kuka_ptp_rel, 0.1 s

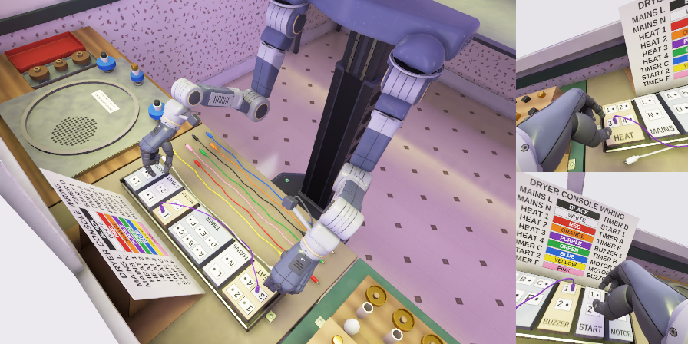R joints -5 30 7 90 4 -72 16, 621 -167 140, 21 28 -94, 96 -23 14, 11, tips 15 28 124, 15 66 125, 6 43 74, -10 40 66, -22 39 59. L joints 12 38 6 83 15 -85 3, 604 273 138, 4 -31 -95, -98 -20 2, 10, tips 15 -29 125, 15 -65 125, 6 -43 74, -10 -40 66, -22 -39 59. Torso joints 574. Base. Camera 883 437 920, -47 -41 -78, -71 70 7

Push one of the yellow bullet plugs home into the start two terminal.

R: PTP_REL {A1 0.38, A2 -0.53, A3 -1.01, A4 1.36, A5 -2.65, A6 -1.97, A7 -1.47}
R: GRIP(10.7)
L: PTP_REL {A1 -0.82, A2 -1.24, A3 -1.96, A4 2.39, A5 -3.16, A6 -0.93, A7 -0.18}
L: GRIP(10.0)
